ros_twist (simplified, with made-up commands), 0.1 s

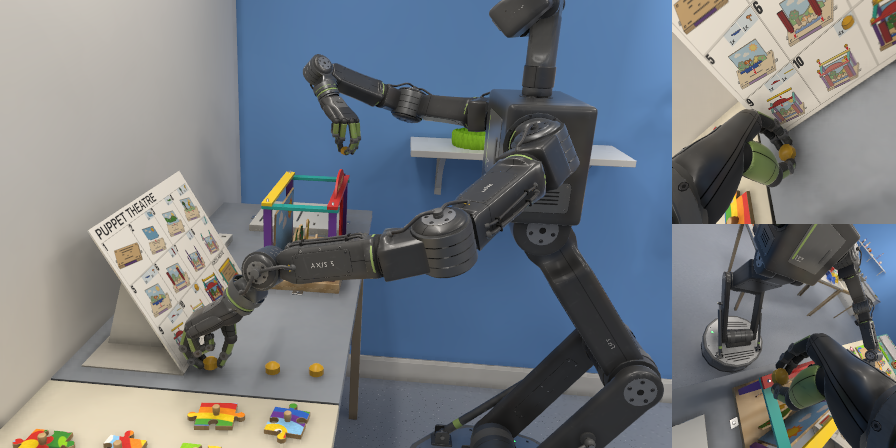R 445 -252 1081, 0 0 -100, -71 71 0, 20, tips 15 30 124, 24 66 125, 6 65 125, -10 41 59, -21 41 54. L 620 409 823, 0 -1 -100, -100 0 0, 19, tips 15 -32 123, 24 -65 125, 6 -66 124, -10 -41 57, -22 -41 51. Base. Camera 317 1334 1413, 9 -94 -32, -99 -10 2

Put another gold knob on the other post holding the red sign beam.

right_twist: {linear: {x: 0.000, y: 0.000, z: 0.000}, angular: {x: 0.00, y: 0.00, z: 0.00}}
right_gripper: {position: 0.005}
right_thumb: {thumb_x: 0.000, thumb_y: 0.000, thumb_z: 0.000}
right_index: {index_x: 0.000, index_y: 0.000, index_z: 0.000}
right_middle: {middle_x: 0.000, middle_y: 0.000, middle_z: 0.000}
right_ring: {ring_x: 0.000, ring_y: 0.000, ring_z: 0.000}
right_little: {little_x: 0.000, little_y: 0.000, little_z: 0.000}
left_twist: {linear: {x: -0.046, y: -0.105, z: 0.086}, angular: {x: 0.00, y: 0.00, z: 0.41}}
left_gripper: {position: 0.004}
left_thumb: {thumb_x: 0.000, thumb_y: 0.000, thumb_z: 0.000}
left_index: {index_x: 0.000, index_y: 0.000, index_z: 0.000}
left_middle: {middle_x: 0.000, middle_y: 0.000, middle_z: 0.000}
left_ring: {ring_x: -0.006, ring_y: -0.010, ring_z: -0.005}
left_little: {little_x: 0.000, little_y: 0.000, little_z: 0.000}
cmd_vel: {linear: {x: 0.000, y: 0.000}, angular: {z: 0.00}}
